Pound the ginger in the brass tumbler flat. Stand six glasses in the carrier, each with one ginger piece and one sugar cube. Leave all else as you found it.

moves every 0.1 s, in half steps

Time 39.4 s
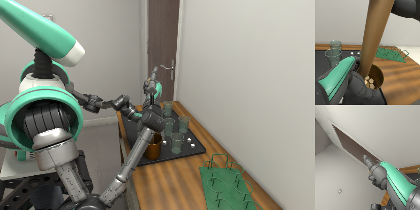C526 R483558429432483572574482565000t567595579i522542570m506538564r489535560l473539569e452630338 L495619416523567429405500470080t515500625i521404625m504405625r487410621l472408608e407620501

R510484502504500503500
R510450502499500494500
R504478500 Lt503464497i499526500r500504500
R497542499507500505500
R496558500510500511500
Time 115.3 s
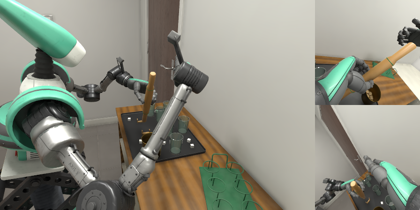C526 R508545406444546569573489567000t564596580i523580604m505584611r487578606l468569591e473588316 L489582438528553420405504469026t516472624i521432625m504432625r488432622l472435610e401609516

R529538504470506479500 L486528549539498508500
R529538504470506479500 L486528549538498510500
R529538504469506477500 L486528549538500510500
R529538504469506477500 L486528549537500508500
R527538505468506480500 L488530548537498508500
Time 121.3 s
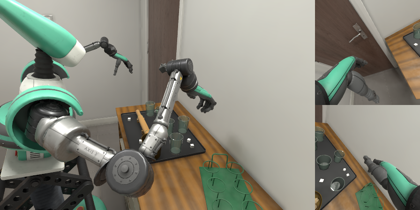C526 R535582408500600500580500559000t566594581i523581607m505584611r487578606l468569591e484580329 L444587558500600500415500447096t515512623i521396625m504393626r487393622l472397603e344567532

Rt506447533i500516518m501508508r501482494l501493498
Rt477421541i501526513m501513511r502468479l505479489
Rt443416527i500516506m501518510r503470467l508474477
Rt452445510i500505501r502483472l506480476
Rt469472498i500499501
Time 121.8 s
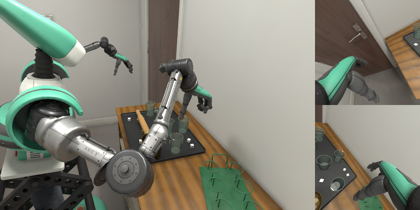C526 R535582408500600500580500559096t524494625i524606624m506606625r490542571l476540566e484580329 L444587558500600500415500447096t515512623i521396625m504393626r487393622l472397603e344567532

Rr500499494l504499493
Rt494496499r500499496l502500495
R495504504t497507501i500497501m500497500
R475526521500502500500t498509501i500492501m500491500
R454552538500504500500t499510501i500488500m500488500
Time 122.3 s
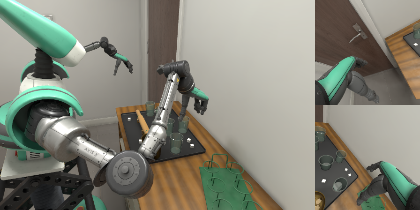C526 R531586411500600500581500559089t515495624i524597627m506600625r490540566l478539560e484581329 L444587558500600500415500447096t515512623i521396625m504393626r487393622l472397603e344567532

R448576543500504500500t500503500i500492499m500490500
R455588540500504500500m500495500
R468598527t500498499e486524485
R479594517t500501499
R490560507t500504500
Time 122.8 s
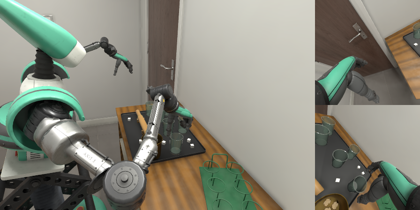C526 R522609418500600499582501557079t515498625i524592625m506593625r490540566l478539560e481587327 L444587558500600500415500447096t515512623i521396625m504393626r487393622l472397603e344568532

Rt500501500i500499500m500499500
Rt500506501i500496501m500496500r500500498l501500499
Rt500501500i500501500m501500500r501500500l501500500
Ri500502500
Rt500499499m500502500r500500501
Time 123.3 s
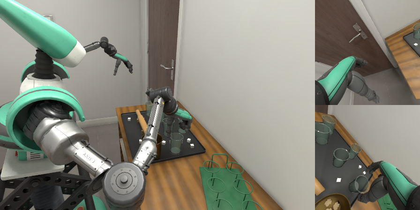C526 R522610418500600500582500557076t515501625i524592625m507592625r491540566l479539559e481588326 L444587558500600500415500447096t515512623i521396625m504393626r487393622l472397603e344568532

R502500499
hold
hold
R499502498
R499514498
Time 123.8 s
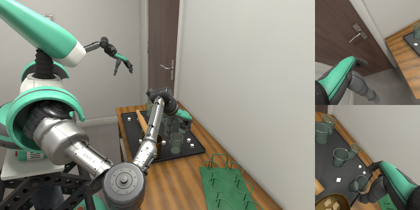C526 R523610418500600500582500557076t515501624i524592625m506592625r490540566l479539560e481588326 L444587558500600500415500447096t515512623i521396625m504393626r487393622l472397603e344568532

R501530497t500504500i500497500m500497500
R502540499t500510500i500492500m500492500
R500540500t500513500i500488500m500488500
R498530501t500511500i500488500m500488500
R500520500t500503500i500501500m500500499r500500499
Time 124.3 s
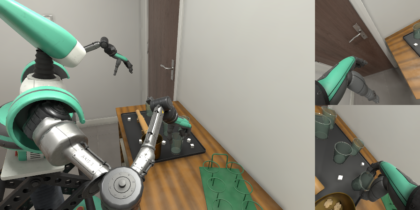C526 R523619418500600500582500557052t515513624i524580626m506579626r490540566l479539560e479590324 L444587558500600500415500447096t515512623i521396625m504393626r487393622l472397603e344568532

R500510500t500507500i500499500m500499499r500500497l500500498
Rt501513499i499496500m500497499
Rt501513499r500500497l501500497
Rt501514498i499491499m500493499r500500497
R501494497m500492499r500500497l501500498
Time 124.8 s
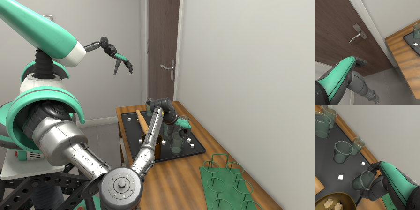C526 R523620418500600499582500557049t515517624i523581626m506580625r490540562l479539556e479590324 L444587558500600500415500447096t515512623i521396625m504393626r487393622l472397603e344568532

R511464486r500500497l500500498
R521432470502502499500r500500497l500500498
R535434445m500494499l500500498
R545456424500502500500r500501497l500501498
R554478414
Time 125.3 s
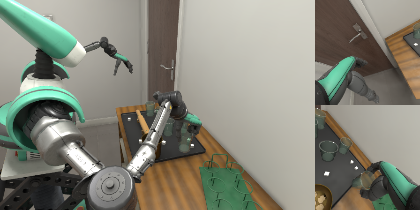C526 R531608405500600500583500556049t515516624i523581625m506579625r490540558l479540553e476584319 L444587558500600500415500447096t515512623i521396625m504393626r487393622l472397603e344568532

R555490413500504500500
R555496413t500514498i500492499r499501499l500501499
R555496413500504500500
R557496412
R557498412r500502499l500501499
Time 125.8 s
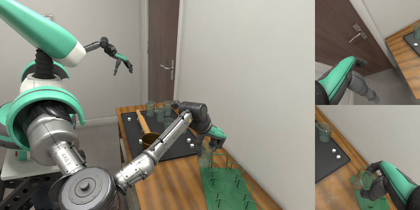C526 R544607384500600500585500553049t515516624i524581625m506579625r490541557l478541552e469576309 L444587558500600500415500447096t515512623i521396625m504393626r487393622l472397603e344568532

R555498413499504498500
R555498413
R555496413498504501500
R555496413
R556498415500502500500e508502507
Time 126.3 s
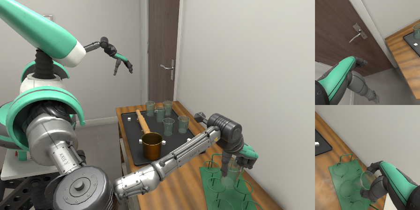C526 R561606359500600500586500551049t515516624i524581625m506579625r490543556l478542551e467575308 L444587558500600500415500447096t515512623i521396625m504393626r487393622l472397603e344568532

R555500413499504498500
R555502413499504498500
R551506422
R532506451
R512502483 L500500500
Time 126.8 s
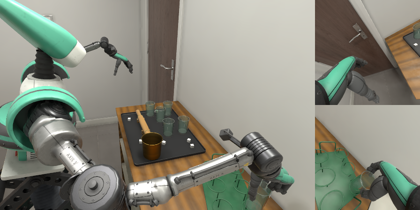C526 R573608341500600500587500550049t515516624i524581625m506579625r490543556l478542551e472577313 L444587558500600500415500447096t515512623i521396625m504393626r487393622l472397603e344568532

hold
hold
R498498501
hold
hold
R498498501
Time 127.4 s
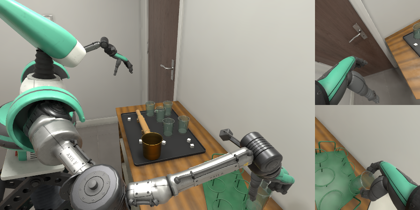C526 R573607341500600500587500549049t515516624i524581625m506579625r490543556l478542551e472577313 L444587558500600500415500447096t515512623i521396625m504393626r487393622l472397603e344568532

hold
hold
Rt502514498
hold
R497506499
R497516499
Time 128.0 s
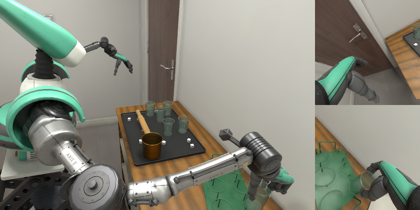C526 R572608341500600500587500549049t515516624i524581625m506579625r490543556l478542551e472577313 L444587558500600500415500447096t515512623i521396625m504393626r487393622l472397603e344568532

R497532499
R500550500
R498562501499500503500
R499566503
R503564505t502509499i500498500m500498500
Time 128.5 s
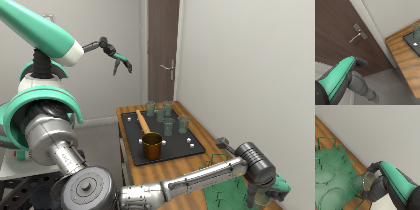C526 R572613340503600501587497548049t513513624i524578624m505576623r490543556l478542551e470578311 L443587557500600500415500447096t515512623i521396625m504393626r487393622l472397603e344567532

Rt502501501i500501501m500501501
R503530510t502499501i500501501m501501500
Rt500499500i499501500m500502500
Rt500499500i500502500m500503500
Rt500497500i500503500m500503500
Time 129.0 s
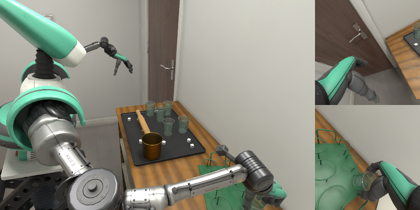C526 R572620341500600500587500549053t515512624i524581625m506580624r490543556l478542551e470579311 L443587558500600500415500447096t515512623i521396625m504393626r487393622l472397603e344568532

Rt500493500i500507500m500507501r500498504l501498502
R501484502m500507501r500499504l500499503
R500442504r500498507l501498506
R495420518500498500500t500497500i500502500m500504500l500499504
R483442553500494500500t500495500i500504500m500505500r500500503
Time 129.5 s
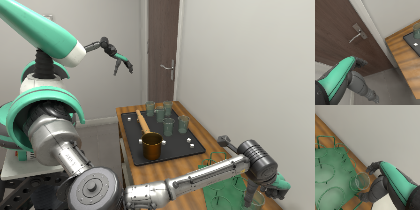C526 R572613342500600500587500549067t515506624i524588625m506587625r490541562l479540556e471578312 L444587558500600500415500447096t515512623i521396625m504393626r487393622l472397603e344568532

R472476585500492500500t500496500r500500502l500500502
R469494600500490500500r500500502
R469500600500490500500
R467500601500490500500r500500501l501500501
R468500603503488501500
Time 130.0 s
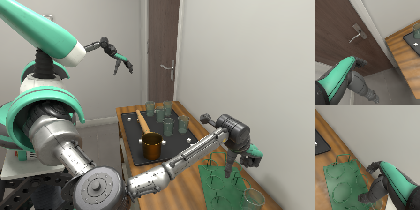C526 R564608367500600499582500557076t515501624i524592625m506592625r490541565l478540558e473580314 L444587558500600500415500447096t515512623i521396625m504393626r487393622l472397603e344568532

R468500603503488501500e521512525
R468500603500490500500l500499501
R467498601500490500500
R469500600500490500500
R470500602500490500500
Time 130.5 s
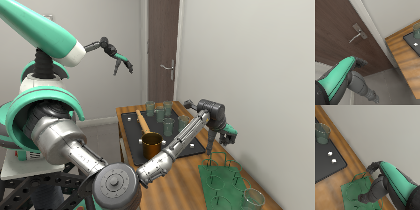C526 R555608394500600500576500564076t515501624i524592625m506592625r490540566l479539560e479584322 L444587558500600500415500447096t515512623i521396625m504393626r487393622l472397603e344567532

R468500603500488500500
R467500601502488499500
R469500600502490499500
R469500600500490500500e527508560
R468498603500490500500
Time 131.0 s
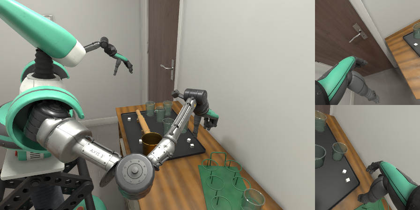C526 R547608421500600500570500572076t515501624i524592625m506592625r490540566l479539560e486589337 L444587558500600500415500447096t515512623i521396625m504393626r487393622l472397603e344567532

R468498603500490500500
R467500601500490500500
R469500600502488499500
R469502600502488499500
R470506597502490499500
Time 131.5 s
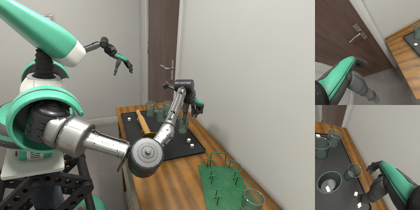C526 R539608448500600500562500578076t515501624i524592625m506592625r490540566l479539560e491590357 L444587558500600500415500447096t515512623i521396625m504393626r487393622l472397603e344567532

R474510579500492500500
R485506543
hold
hold
hold
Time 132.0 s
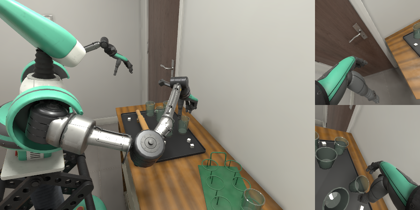C526 R535610458500600499559501581076t515501624i524592625m506592625r490540566l479539560e492591365 L444587558500600500415500447096t515512623i521396625m504393626r487393622l472397603e344567532

R500500500
hold
R501500502
hold
hold
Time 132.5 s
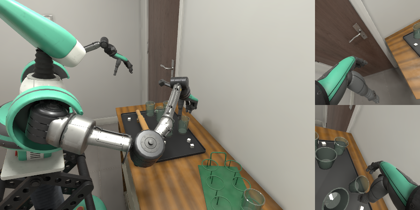C526 R535610458500600500559500581076t515501624i524592625m506592625r490540566l479539560e492591365 L444587558500600500415500447096t515512623i521396625m504393626r487393622l472397603e344567532

R499514498
R501530497t500502500i500496500m500497500
R501542497t500508500i500491500m500492500e497512488
R502540499t500512500i500487500m500488500
R500530500t500511500i500493500m500489500
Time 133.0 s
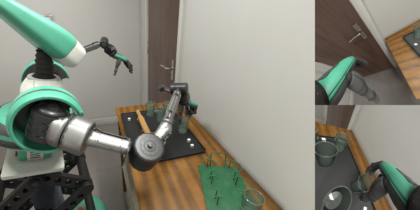C526 R536616458500600500559500581065t515506625i524585625m506586625r490540566l479539560e491593363 L444587558500600500415500447096t515512623i521396625m504393626r487393622l472397603e344568532

R498518501t500503500i500495500m500495500
R500510500i500499500m501500500
Rt501506500i499497500m500499500r500500499l500501499
Rt501512499i499495500m500496499r500500497l501500497
Rt501514499i499494500m500495499l501500497
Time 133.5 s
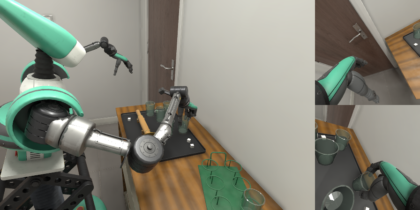C526 R536620458500600500559500581051t515513625i524579625m506579625r490541564l479539558e490594363 L444587558500600500415500447096t515512623i521396625m504393626r487393622l472397603e344568532

R500494496t500515498i500491499m500493499r500500497l501501497
R506462481i500490499m500492499r500500497l501500497
R514428464l500500498
R526426439i499491499r500500497l500500498
R534448414t501515498l500500498
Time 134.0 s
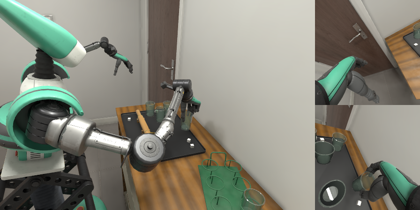C526 R539609451500600500559500581050t515513624i524578626m506578625r490540560l479539554e492590359 L444587558500600500415500447096t515512623i521396625m504393626r487393622l472397603e344568532

R539468401r500501497l500501498
R539480398
R541486398e486486435
R541486398r499501499l500501499e485484438
R539486398e484486445
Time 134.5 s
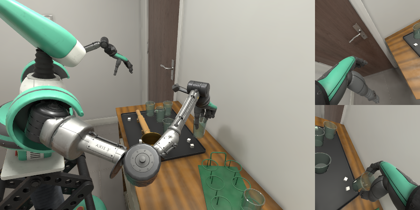C526 R549603424500600500559500581050t515513624i524578626m506578625r490541557l479541552e489587342 L444587558500600500415500447096t515512623i521396625m504393626r487393622l472397603e344567532

R539490398e485488452
R541486398t502515498r500501499l500501499
R541488398
R539486398
R539488398
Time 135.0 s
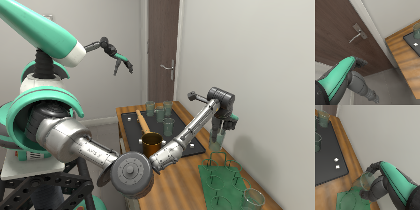C526 R560600398500600500559500581050t515513624i524578626m506578625r490543556l478542551e485584331 L444587558500600500415500447096t515512623i521396625m504393626r487393622l472397603e344568532

R539488398
R539488398
R540494400
R539506403
R533536417498500501500
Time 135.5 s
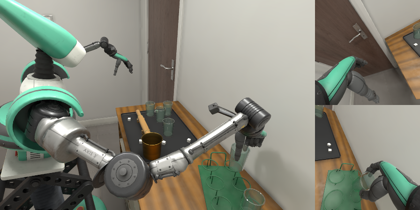C526 R571599371500600501559499581050t515513624i524578626m506578625r490543556l478542551e484581328 L444587558500600500415500447096t515512623i521396625m504393626r487393622l472397603e344568532

R524558439
R511546468
R504516489
hold
hold
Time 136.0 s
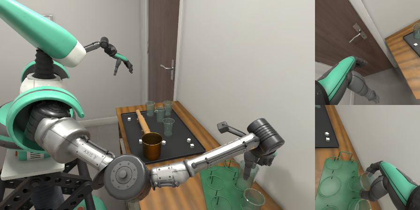C526 R574608363500600500559500581050t515513624i524578626m506578625r490543556l478542551e483582328 L444587558500600500415500447096t515512623i521396625m504393626r487393622l472397603e344568532

hold
hold
R497510512
R495524522e496506495
R498542519
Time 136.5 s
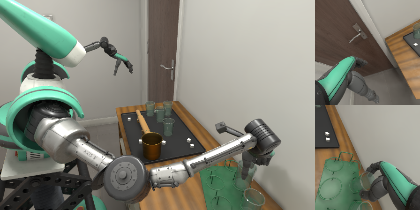C526 R574610365500600500559500580050t515513624i524578626m506578625r490543556l478542551e483583327 L444587558500600500415500447096t515512623i521396625m504393626r487393622l472397603e344568532

R498552505
R498548501
R500532500502500499500t500511499i499494499m500495499
R501514502t500504500i500498500m500498500
R498506501t501500500i500501500m500501500
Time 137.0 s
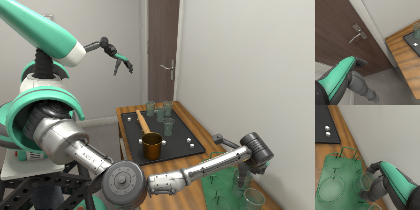C526 R574620366500600500559500580051t515512624i524577625m506577625r490543556l478542551e482586327 L444587557500600500415500447096t515512623i521396625m504393626r487393622l472397603e344567532

Rt500499500i500502500m500502500
R500504500i500503500m500503500
Rt500498500i500503500m500503500
Rt500495500i500507500m500507500r500499501l500499501
Rt500493500i500508500m500508500r500497503
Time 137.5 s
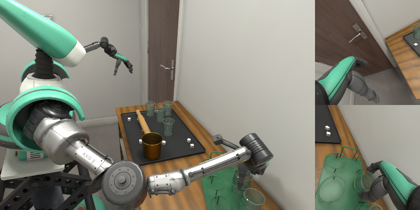C526 R574620366500600500559500580057t515509624i524581625m506581625r490542556l478542551e482586327 L444587558500600500415500447096t515512623i521396625m504393626r487393622l472397603e344567532

Rt500496500r500498506l501498505
R499498498t500499500l501499503
Rr500500503l501499505
Rr500500502l500499504
Rr500500502l500499504
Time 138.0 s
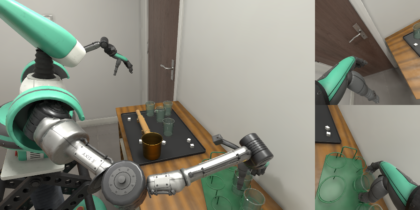C526 R573620366500600500559500580069t515505624i524588626m506588625r490540563l479539557e481586326 L444587558500600500415500447096t515512623i521396625m504393626r487393622l472397603e344567532

Rr500500502l500500502
Rr500500502
R498474501r500500502
R498432501
R485420520t500496500i499504500m500504500
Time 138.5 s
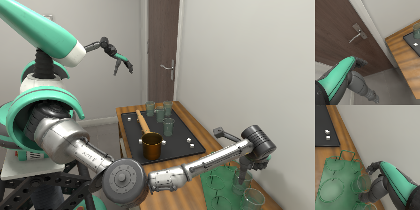C526 R573612366500600500560500580069t515505624i524589626m506588625r490540566l478539559e482584327 L444587558500600500415500447096t515512623i521396625m504393626r487393622l472397603e344567532

R463450556500502500500
R444484581i500503500
R439498590500502500500e485502478
R439500590500502500500
R437500591
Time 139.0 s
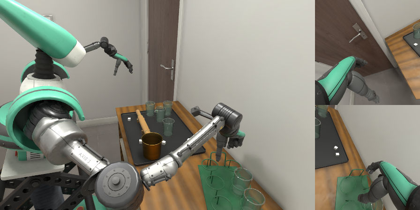C526 R559608388501600500561500579076t515501624i524592626m506592625r490540566l478539559e479584323 L444587558500600500415500447096t515512623i521396625m504393626r487393622l472397603e344568532

R437500591501502502500
R439500590501504502500
R439500590
R438498592502502499500
R438498592502502499500
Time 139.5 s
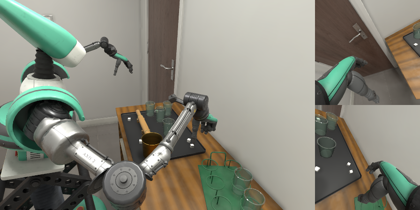C526 R542608412500600500563500578076t515501624i524592626m506592625r490540566l478539559e481587327 L444587558500600500415500447096t515512623i521396625m504393626r487393622l472397603e344568532

R439498590500502500500
R439500590500502500500
R439500590500502500500e521510552
R439498590500502500500e522508558
R439498590500502500500e521510565
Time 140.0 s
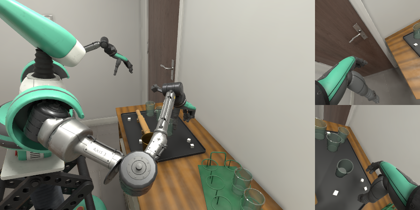C526 R526608435500600500564500576076t515501624i524592626m506592625r490540566l478539559e487590340 L444587558500600500415500447096t515512623i521396625m504393626r487393622l472397603e344567532

R439504590502502499500e518514569
R443508588502502499500e514514569
R455510567e509510556
R477504531
hold
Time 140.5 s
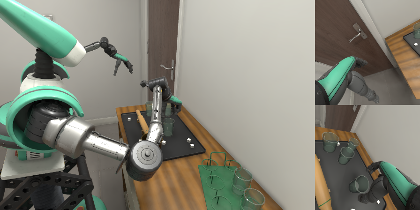C526 R515610451501600500565500576076t515501624i524592626m506592625r490540566l478539559e490593354 L444587558500600500415500447096t515512623i521396625m504393626r487393622l472397603e344567532

R501498497
hold
R500508500
R502524499
R502536499t500506500i500495500m500494500
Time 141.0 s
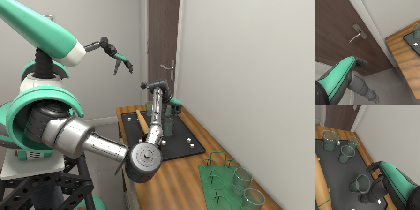C526 R516613451500600500565500576076t515501624i524592626m506592625r490540566l478539559e489594354 L444587558500600500415500447096t515512623i521396625m504393626r487393622l472397603e344567532

R502542499t500511500i500490500m500489500
R499538498t500512500i500489500m500488500
R499526498t500510500i500490500m500495500
R500512500500502500500t500503500i500495500m500495500
Ri500499500m500498500
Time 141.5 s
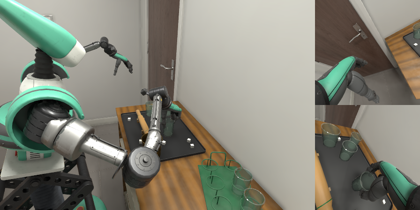C526 R516619451500600500566500575052t515512624i524580626m506579626r490540566l478539559e488597352 L444587558500600500415500447096t515512623i521396625m504393626r487393622l472397603e344567532

R500504500t501506499i499498499m500496499r500500499l501500499
Rt501513499i499495500m500495499r500500497l501500497
Rt501514499i499494500m500494499
R507494479t501515498i500492499m500492498r500500497l501500497
R519478444i500491499r500500497
R529468413l500500498
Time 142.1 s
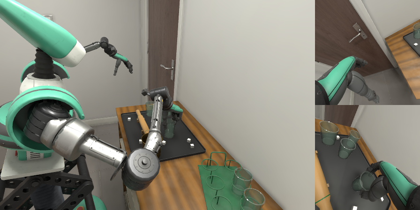C526 R518618446500600500566500575050t515514624i524579625m506578625r490540562l479539555e487596348 L444587558500600500415500447096t515512623i521396625m504393626r487393622l472397603e344567532

R530472398i499492499m500492499r500500497l500500498
R531478396500502500500
R532482397t501515498r500501497l500501498
R535482398e465458419
R532484397498502501500
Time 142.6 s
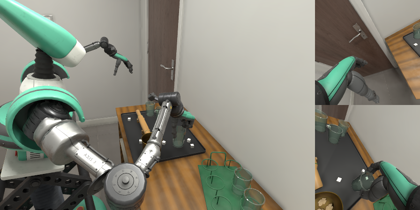C526 R526612419501600500567499575050t515514624i524579625m507578626r490540558l479540552e480588325 L444587558500600500415500447096t515512623i521396625m504393626r487393622l472397603e344567532

R533484395r500501499l500501499
R531484396
R532484397501502502500
R532484397r499501499l500501499
R534484397
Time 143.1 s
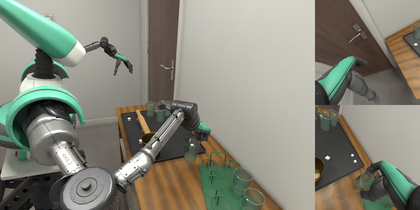C526 R534609395500600501568500573050t515514624i524579625m507578626r490541557l478541552e468575308 L444587558500600500415500447096t515512623i521396625m504393626r487393622l472397603e344567532

R534484397498502501500
R534484397
R532484397
R531484396500502500500
R531488396
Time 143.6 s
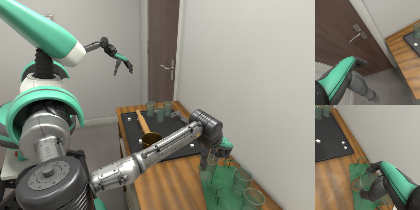C526 R544604365500600500569500572050t515514624i524579625m507578626r490542556l478542551e458563302 L444587558500600500415500447096t515512623i521396625m504393626r487393622l472397603e344567532

R531500400
R529522410498502501500
R521528434
R510516466
hold
